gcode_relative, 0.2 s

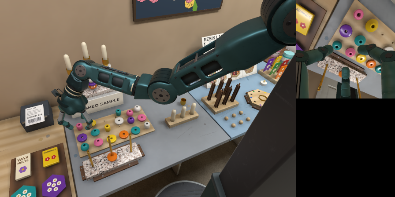R 219 532 138, 0 -2 -100, 43 -91 2, 55, tips 0 -36 152, 31 18 152, -31 18 152. Base. Camera -283 315 730, 73 -7 -68, -7 -100 3

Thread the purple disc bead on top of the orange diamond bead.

G91 G1 X10.9 Y13.2 Z-10.2 A-0.3 B0.1 C-1.4 S55.4
